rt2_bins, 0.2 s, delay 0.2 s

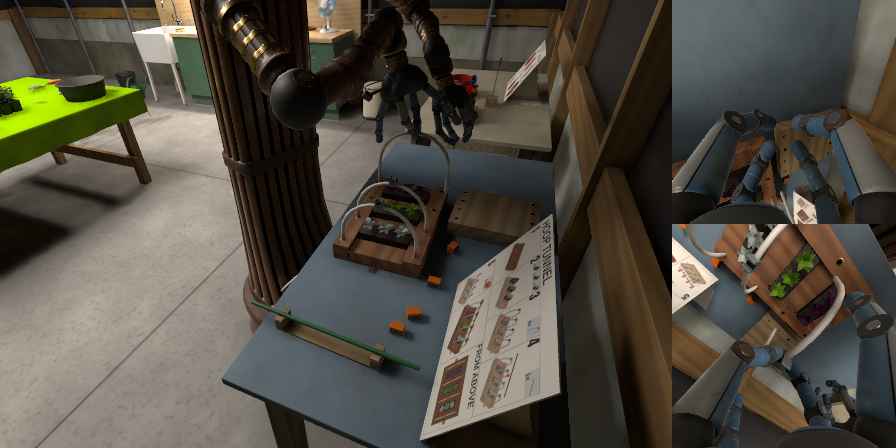R 453 119 1101, 32 13 -94, -36 93 0, 9, tips 0 -16 178, 115 0 177, 1 13 178, -116 0 177. L 450 401 988, 40 9 -91, 41 87 26, 39, tips 0 29 179, 29 0 179, 0 -29 179, -29 0 179. Base. Camera 1027 -750 1510, -59 55 -58, 70 71 -4

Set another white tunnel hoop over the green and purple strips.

0 127 127 117 128 128 128 255 128 128 128 128 128 128 128 128 128 128 128 128 128 128 128 128 128 128 205 128 128 128 128 128 128 128 128 128 128 128 128 128 128 128
